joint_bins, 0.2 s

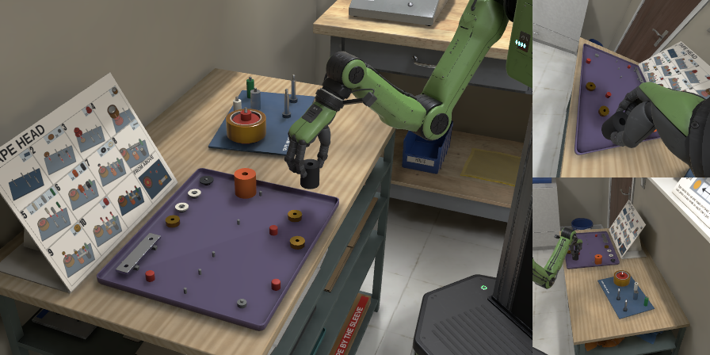R joints 30 -5 102 -96 -7, 596 -113 106, -1 0 -100, 99 14 -1, 34, tips 15 22 124, 24 71 125, 6 71 125, -10 42 56. Torso joints 687. Base. Camera 1253 1032 918, -37 -76 -54, -90 44 -2

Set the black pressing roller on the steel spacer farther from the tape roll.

133 142 142 110 149 51 128 128 128 128 128 128 128 128 128 128 128 128 128 128 128 128
